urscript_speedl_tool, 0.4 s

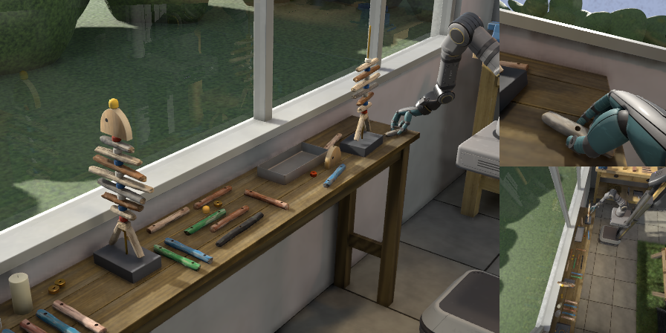R 539 945 2343, -42 85 -32, -60 0 80, 9, tips 13 24 105, 13 55 105, 6 37 61. Base. Camera 957, 0 42 91, 100 0 0

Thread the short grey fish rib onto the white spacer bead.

speedl(in_tool([0.084, -0.003, -0.119, 0.02, 0.00, -0.03]), a=5)
rq_move(255)
set_thumb([0.001, 0.010, -0.002])
set_index([0.001, -0.010, -0.002])
set_middle([0.000, 0.000, -0.007])
set_base([0.000, 0.000, 0.000])
